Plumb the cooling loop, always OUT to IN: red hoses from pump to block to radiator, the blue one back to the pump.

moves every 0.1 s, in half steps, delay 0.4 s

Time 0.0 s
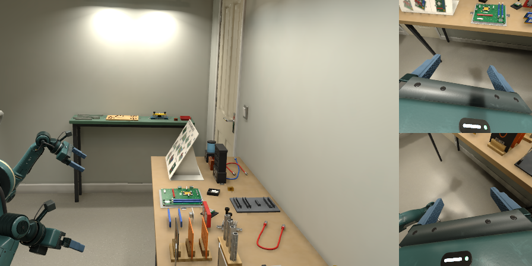C513 R411651513538563568591486461110e373675432 L371643691575558531521524405110e288672659

hold
R500498500 L500498500
R500490500e500490500 L500490500e500490500
R500480500e498480500 L500480500e500480500
R500472500e498472500 L500472500e500472498
R500464500e500464500 L500464500e500464500
R500456500e504456501 L500456500e500456502
R500448500e508450500 L500448500e501450504
R500450500e506452499 L500450500e501452504
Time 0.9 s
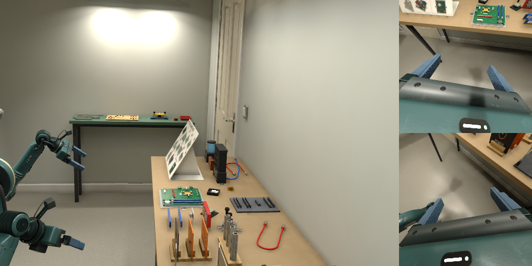C513 R411649513538563568591486461110e373673432 L371640691575558531521524405110e288670659

R500456500e502458500 L500456500e500458500
R500460500e498460500 L500460500e500460498
R500456500e500456500 L500456500e500456500
R500460500e498458500 L500458500e500458500
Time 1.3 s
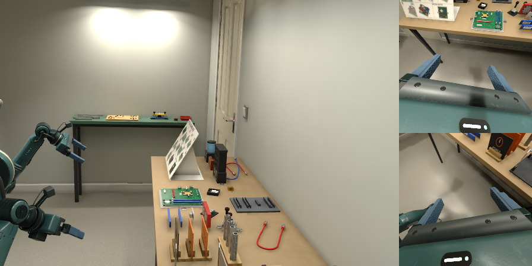C513 R411639513538563568591486461110e374664432 L371631691575558531521524405110e289660660

R500458500e500458500 L500458500e500458500
R500458500e500458500 L500458500e500458500
R500458500e500458500 L500460500e500460500
R500462500e498462500 L500462500e500462498
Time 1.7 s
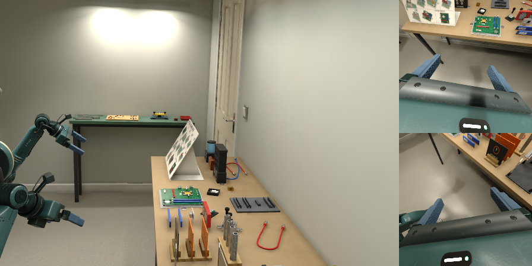C513 R411629513538563568591486461110e375654432 L371621691575558531521524405110e289651660

R500460500e500460500 L500460500e500460500
R500460500e500460500 L500460500e500460500
R500460500e500460500 L500460500e500460500
R500460500e500460500 L500458500e500458500
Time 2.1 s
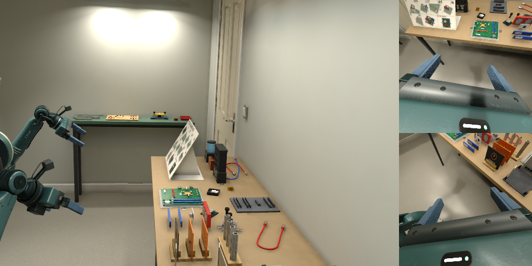C513 R411620513538563568591486461110e375645432 L371612691575558531521524405110e289642660

R500458500e500458500 L500458500e500458500
R500460500e500460500 L500460500e500460500
R500462500e498462500 L500462500e500462500
R500462500e500462500 L500460500e500460500
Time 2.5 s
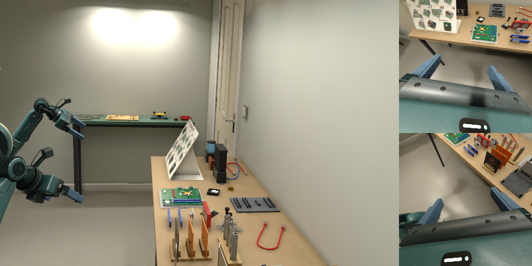C513 R411611513538563568591486461110e375636432 L371603691575558531521524405110e289633660

R500462500e500462500 L500462500e500462500
R500462500e498462500 L500464500e498462498
R500462500e498462500 L500464500e498462498
R500462500e496462501 L500462500e498462498
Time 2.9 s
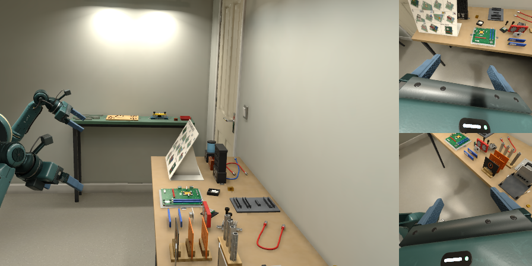C513 R411603513538563568591486461110e375627432 L371594691575558531521524405110e289624660

R500470500e490468500 L500470500e497468493
R500480500e492478500 L500482500e499478496
Re498490500 L500490500
hold
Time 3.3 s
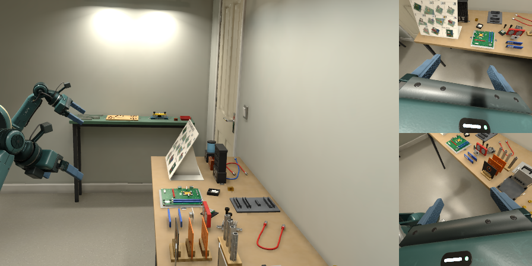C513 R411594513538563568591486461110e374619432 L371586691575558531521524405110e288616660

R500498500 L500498500
hold
hold
hold
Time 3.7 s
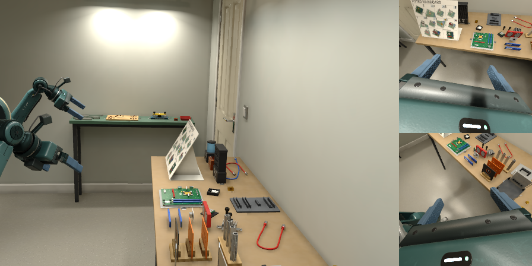C513 R411590513538563568591486461110e373614432 L371581691575558531521524405110e288611659

hold
L505498497
L511498494500502500500
L518496491500504500500
L523496486498506498500e515498505
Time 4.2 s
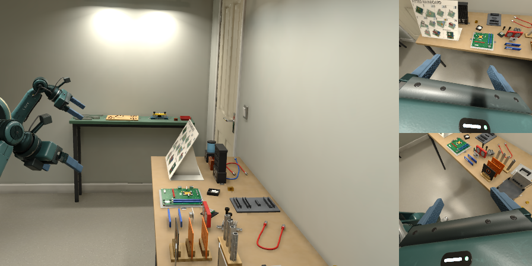C513 R411590513538563568591486461110e373614432 L371581691575558531521524405110e288611659

L528494481498508498500e523500506
L535492478500510498500e525496509
L539490475500512498500e524492511
L542490469500512498500e526490511
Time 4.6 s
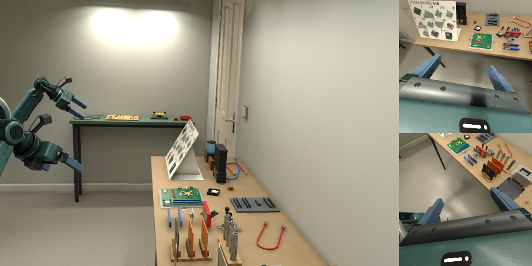C513 R411590513538563568591486461110e373614432 L374581689576558530519524405110e289609660

L545488466500512500500e526484515
L546486462500514500500e530480516
L547486458500514500500e532480514
L547486458502514500500e532478514
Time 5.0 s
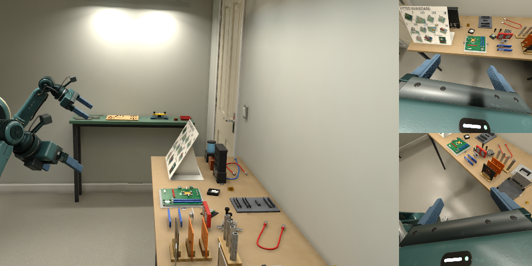C513 R411590513538563567591486461110e373614432 L382579684578557524512524404110e294609662

L547486456502514500500e532474516
L545486456502512500500e530472516
L541486457504512503500e528468515
L538488458504512503500e526464513
